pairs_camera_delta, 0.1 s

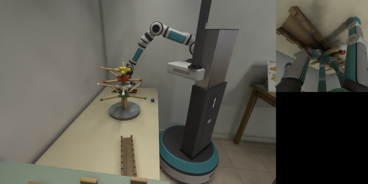R -128 -33 1398, -20 80 56, -97 -25 2, 6, tips 0 -11 145, 102 -33 139, 6 10 145, -6 10 145, -103 -34 137. Base. Camera 576, 0 -91 -41

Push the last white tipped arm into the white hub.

position x=+1 y=-19 z=-11 rotation rx=-0.2 ry=-0.1 rz=-0.3 grip=+11 thumb thumb_x=+0 thumb_y=+28 thumb_z=-23 index index_x=-4 index_y=+1 index_z=+3 middle middle_x=-15 middle_y=-23 middle_z=-21 ring ring_x=+15 ring_y=-23 ring_z=-21 little little_x=+4 little_y=+1 little_z=+3 | base forward=+0 left=+0 turn_left=+0.0
